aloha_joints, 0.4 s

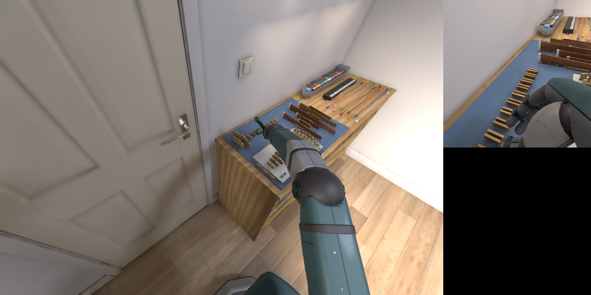R joints -50 63 56 14 61, 556 648 914, -16 63 -76, 99 9 -13, 14, tips 15 33 124, 22 61 126, 4 62 125. Torso joints 613. Base. Head 52 49. Camera -11 234 1562, 41 52 -75, 78 -62 0
[-0.872, 1.097, 0.984, 0.242, 1.060, 0.14, 0.015, 0.033, 0.124, 0.022, 0.061, 0.126, 0.004, 0.062, 0.125, 0.613, 0.000, 0.000, 0.000, 0.900, 0.849]

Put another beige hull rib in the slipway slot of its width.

[-0.921, 1.023, 1.134, 0.166, 1.089, 0.14, 0.015, 0.032, 0.124, 0.022, 0.061, 0.125, 0.004, 0.062, 0.125, 0.613, 0.000, 0.000, 0.000, 0.899, 0.849]
